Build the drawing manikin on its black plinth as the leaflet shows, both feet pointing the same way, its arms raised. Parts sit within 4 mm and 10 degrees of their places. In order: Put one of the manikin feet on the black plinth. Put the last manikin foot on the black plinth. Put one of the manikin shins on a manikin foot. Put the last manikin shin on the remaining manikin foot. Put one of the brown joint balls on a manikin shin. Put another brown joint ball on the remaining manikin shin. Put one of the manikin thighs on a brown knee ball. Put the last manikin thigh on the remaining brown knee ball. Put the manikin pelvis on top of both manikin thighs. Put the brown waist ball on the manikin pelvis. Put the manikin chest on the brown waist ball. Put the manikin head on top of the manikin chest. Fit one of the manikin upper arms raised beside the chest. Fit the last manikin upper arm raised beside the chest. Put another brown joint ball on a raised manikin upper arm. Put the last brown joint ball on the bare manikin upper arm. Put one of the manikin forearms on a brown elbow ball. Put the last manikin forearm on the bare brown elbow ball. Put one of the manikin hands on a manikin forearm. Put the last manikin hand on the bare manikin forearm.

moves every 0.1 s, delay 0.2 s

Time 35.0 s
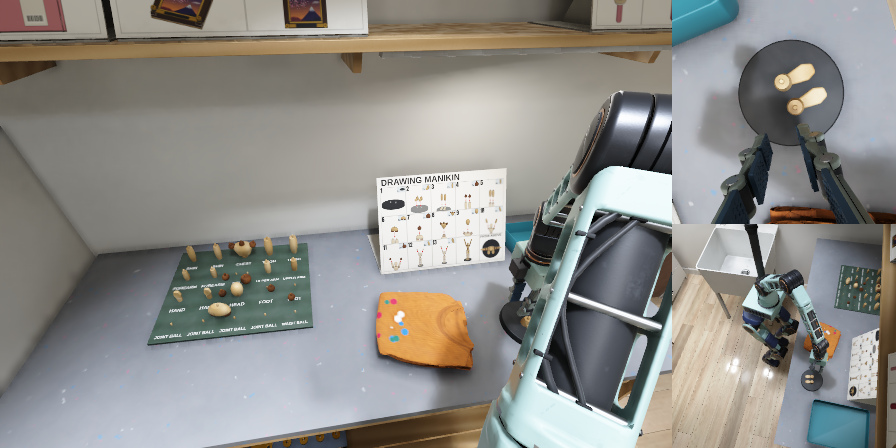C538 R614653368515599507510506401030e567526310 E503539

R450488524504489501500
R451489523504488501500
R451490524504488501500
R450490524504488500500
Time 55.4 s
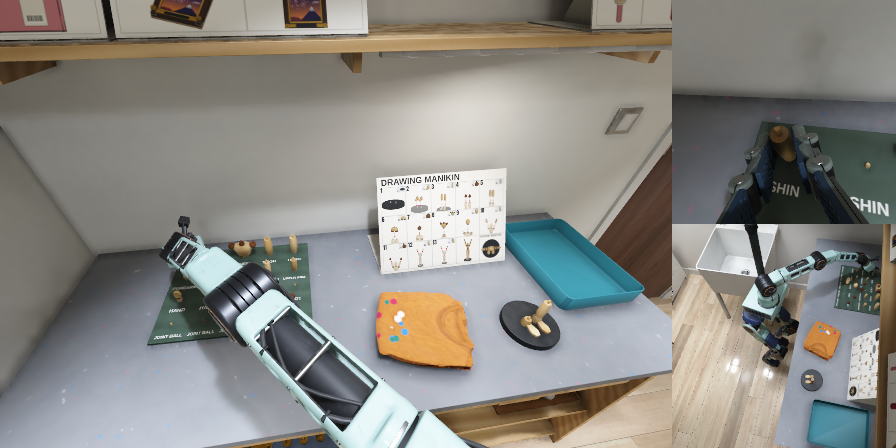C538 R384664420463567564587500550020e468587316 E503539

hold
hold
R500487500499502500500
R503475500498503500500
R518467496496507500500
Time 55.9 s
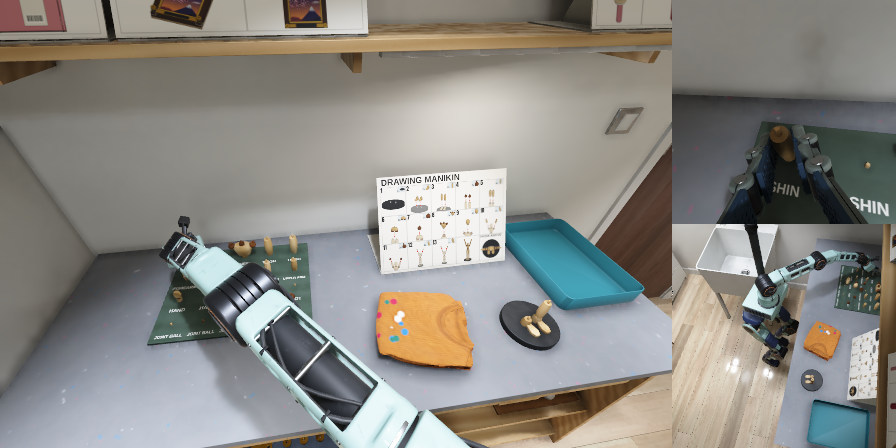C538 R384664419463567564587500550019e468587316 E503539

R534468492494510500500
R545473489494510499500
R552482488494509498500
R556489487495509499500
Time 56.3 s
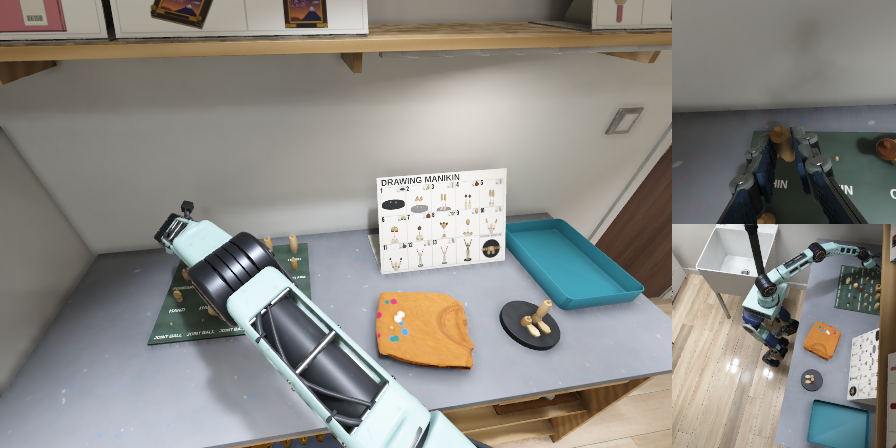C538 R393650418469570564592504540019e469570314 E503539

R556492487495510499500
R555493487495510498500
R556493487495510498500
R555493487496510498500
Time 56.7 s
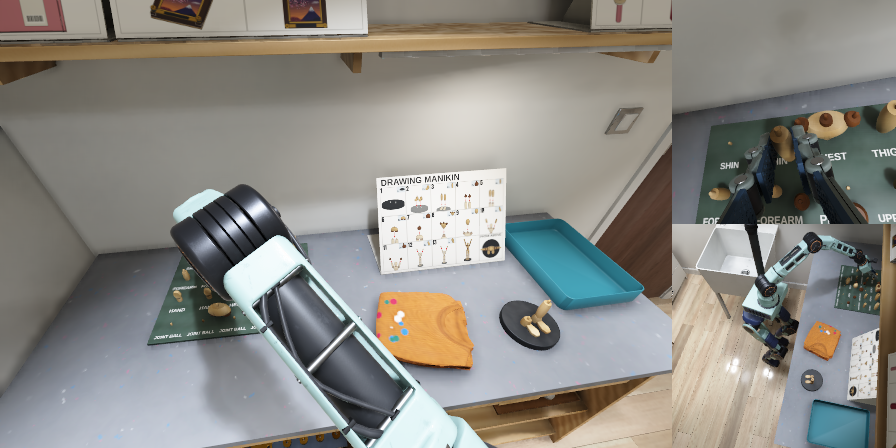C538 R416645412478575563596505527019e474549308 E503539

R555493487496510498500
R555493487497510499500e517475490
R555494487497510499500
R556495487497511498500
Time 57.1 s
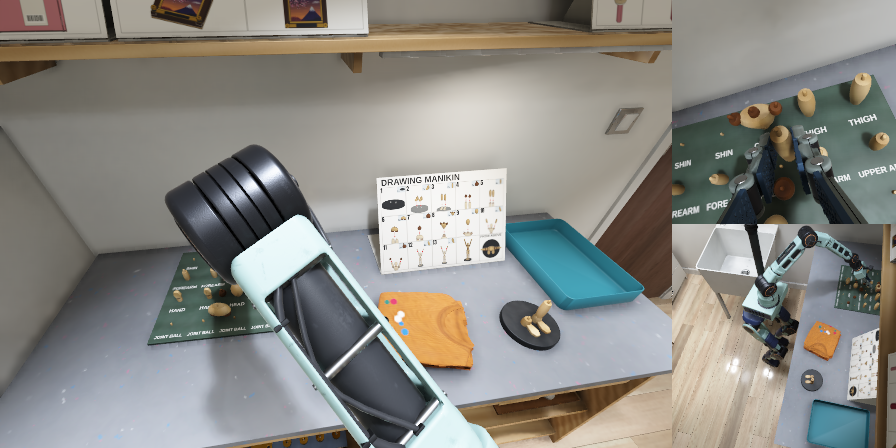C538 R440641407488578561599505513019e481536302 E503539

R555495487497511498500
R555495487497510498500
R556495487498510498500
R555496487498510498500
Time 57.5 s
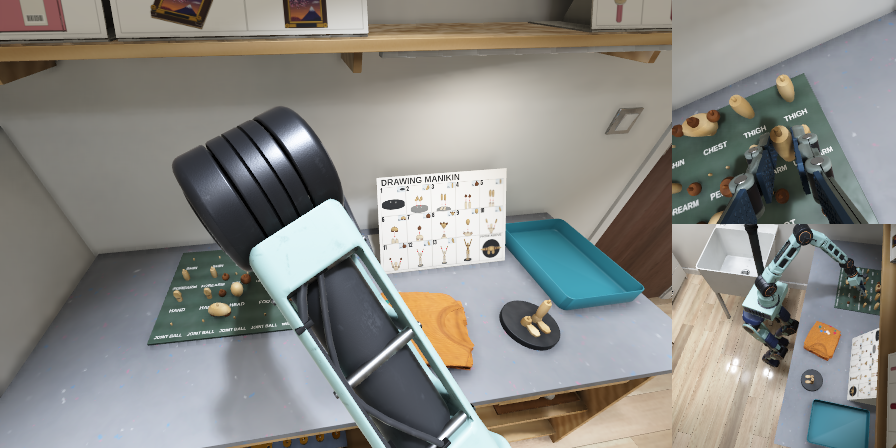C538 R464639401499581559600503498019e487527297 E503539

R554497487498510498500
R556498487499511498500
R555498487499511499500
R554499487499510498500
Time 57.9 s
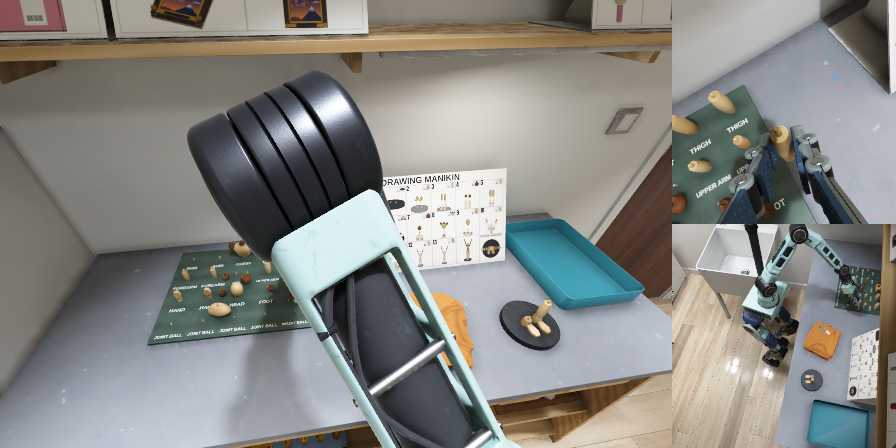C538 R488637396509582557599501483019e493521293 E503539

R555499487500510498500
R555500487500511498500
R553500487500511498500
R555502487500510497500
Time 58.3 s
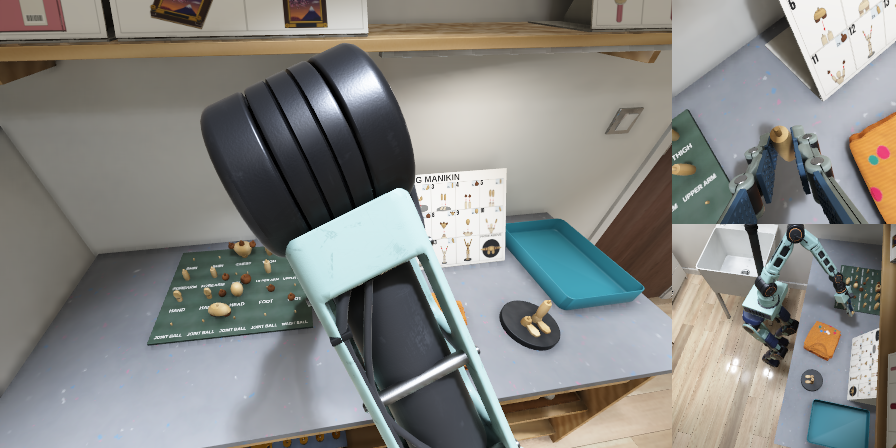C538 R512637390518582554595500468019e497517290 E503539

R555502487501510498500
R555503487501510498500
R554503487501510498500
R554504487502510497500
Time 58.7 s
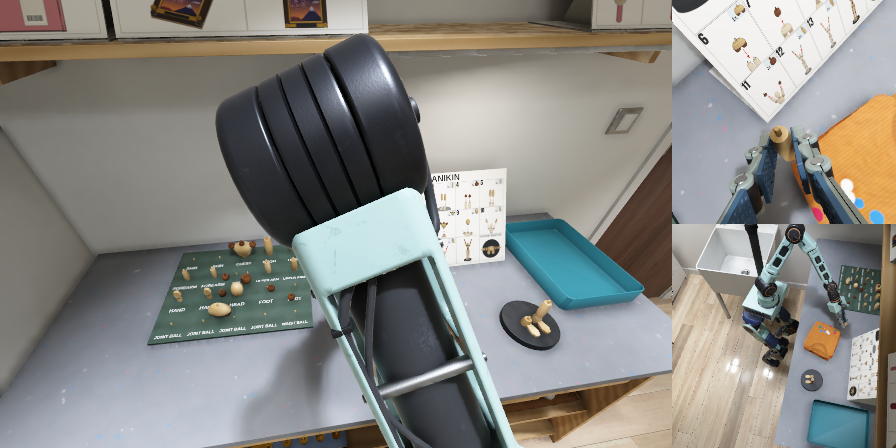C538 R536637385529581551589498454019e499516291 E503539

R554505487502510497500
R553505487502510497500
R555505487502510497500
R555506487503510498500
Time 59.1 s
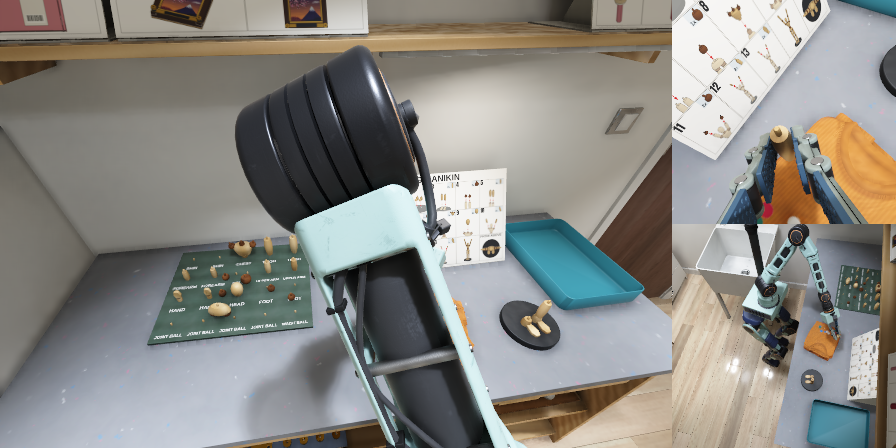C538 R560639379539579548581496442019e500518296 E503539

R554506486503510498500e504515525
R554505487503509497500e504518527
R554505487504509497500e509518528
R555506487504509497500
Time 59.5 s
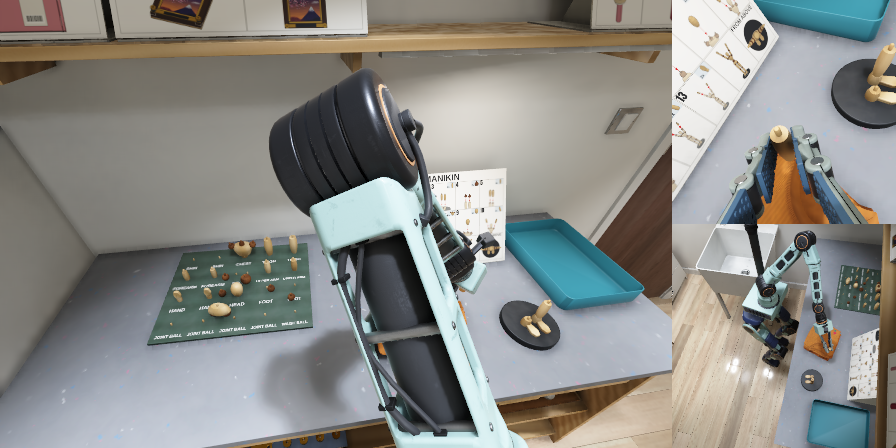C538 R584642374548575545572496430019e502523305 E503539

R554506487503508497500
R553509487503508497500
R549512488504508497500
R535514491503506498500
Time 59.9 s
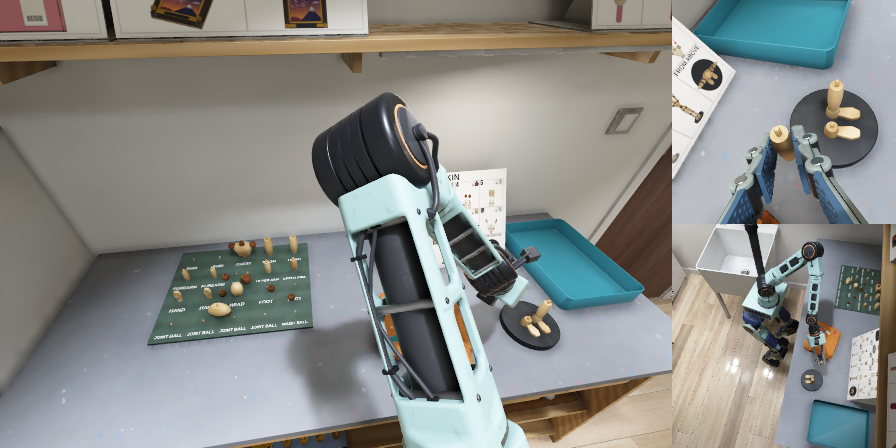C538 R608645368556571542562497422019e509531318 E503539

R520514495502504498500
R508509498502503499500
Re495509504
R499499500500500500500
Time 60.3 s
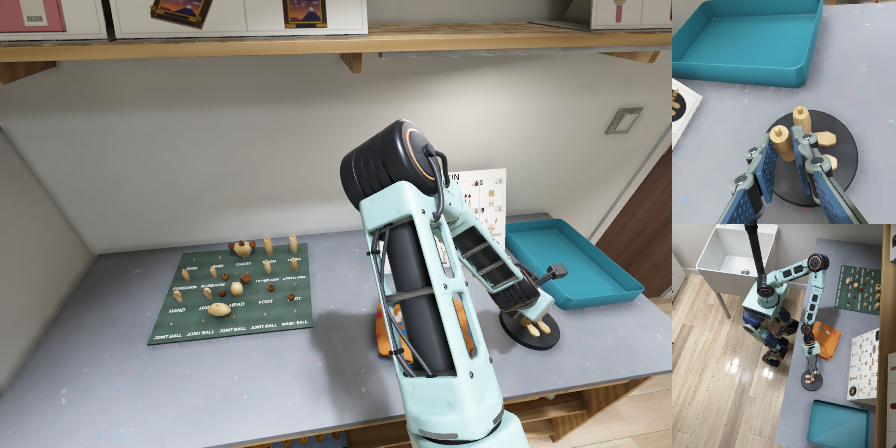C538 R621651365562568540556499417019e516540328 E503539

hold
R500500499
R502502497
R504504495
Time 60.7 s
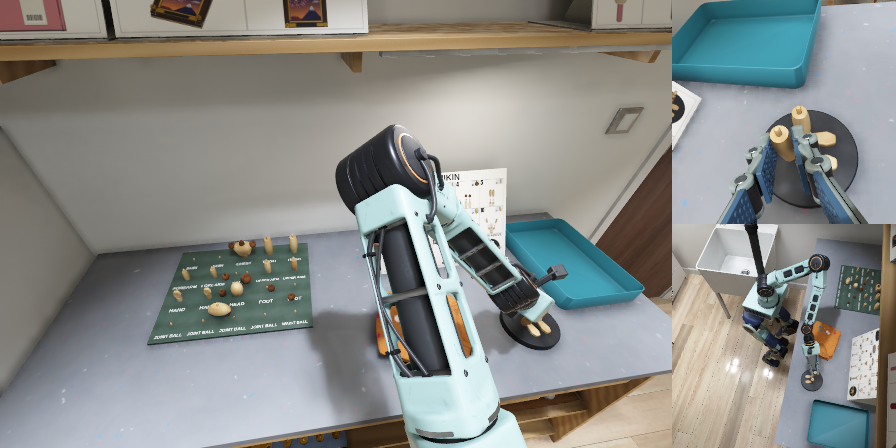C538 R621650365562567540555500417019e515542329 E503539

R504504494
R503504495
R501503497
R501503499
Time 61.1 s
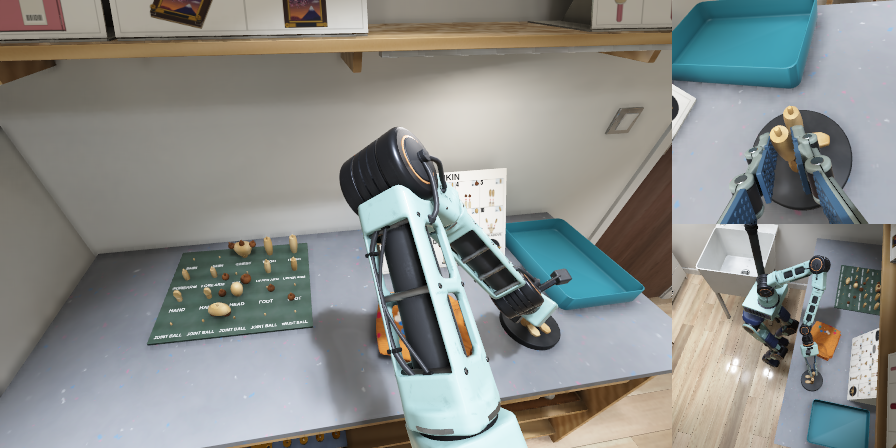C538 R623652363562567541555500417019e516543330 E503539

R500504500
R500505500
R500506500
R501506500
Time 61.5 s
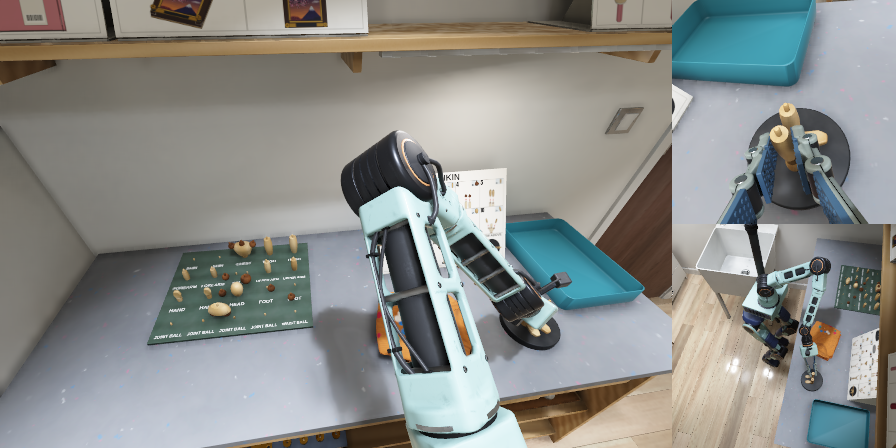C538 R623654363562567540555500417019e516545331 E503539

R500506500
R500506500
hold
hold
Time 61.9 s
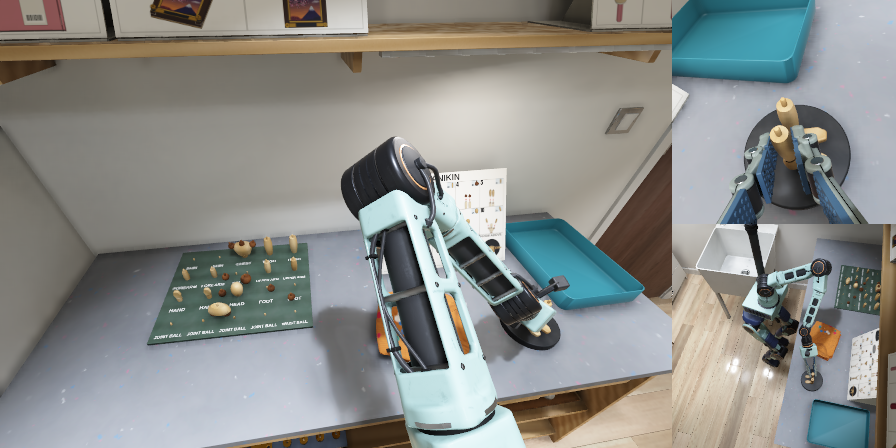C538 R623656362562567540555499417019e517547333 E503539

hold
R500500501500500500511
hold
hold
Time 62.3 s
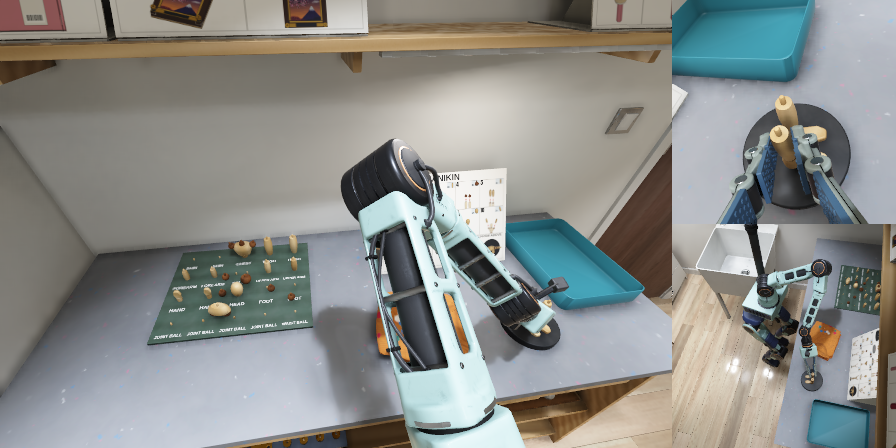C538 R623657362562567540555499417019e517548333 E503539

hold
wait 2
R500489500
R499478500
R498470500499499501500
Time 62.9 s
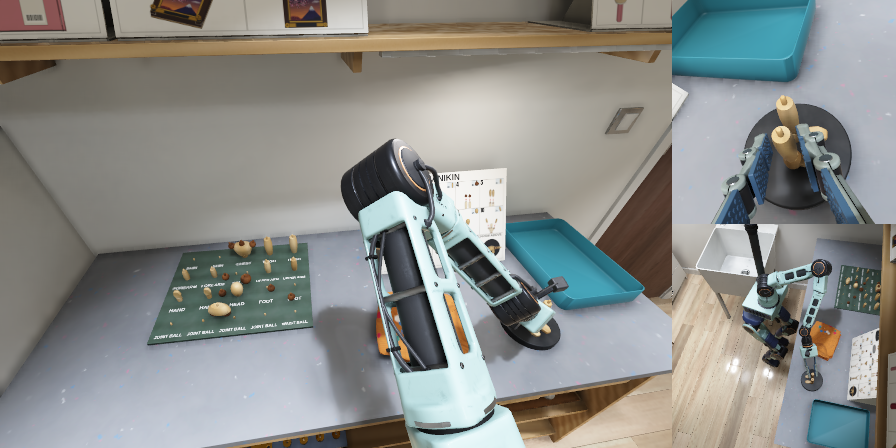C538 R623657363562567540555500417030e517548333 E503539

R494470500496498502500
R478478503493496503500
R460488507491495504500
R449496509491495504500
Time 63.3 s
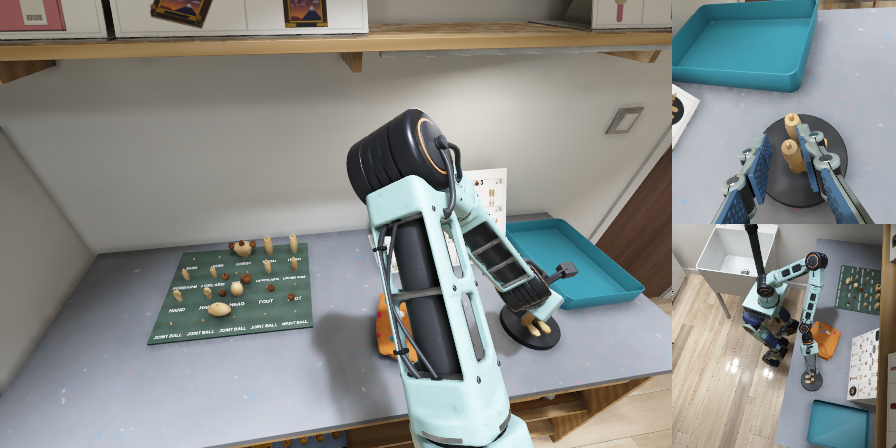C538 R621645363560569540556498418030e518534324 E503539

R446501509493495504504
R446504508493495504500
R445506508492494504500
R447506508492494505500
